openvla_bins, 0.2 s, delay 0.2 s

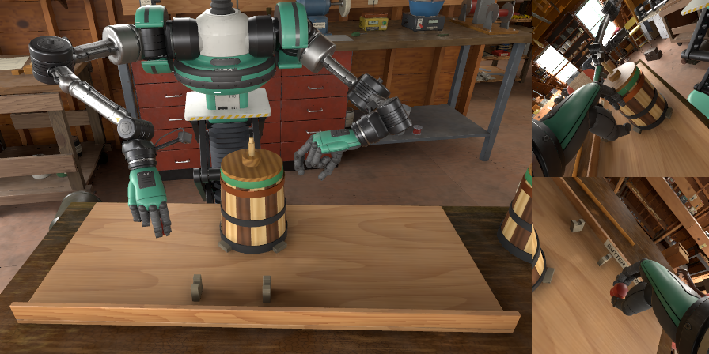R -233 112 895, 1 86 51, 33 48 -81, 16, tips 15 30 124, 25 62 126, 6 61 125, -9 40 61, -21 39 55. L 110 -13 945, -34 80 49, 94 31 14, 36, tips 15 -22 125, 23 -72 125, 6 -73 125, -10 -40 66, -21 -39 60. Base. Camera 1440, -1 -86 -52

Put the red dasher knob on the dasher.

146 87 116 128 123 126 2 128 128 128 128 128 128 128 128 128 127 129 127 128 129 128 128 128 128 128 128 128 94 128 128 128 128 128 128 128 128 128 128 128 128 128 128 128 128 128 128
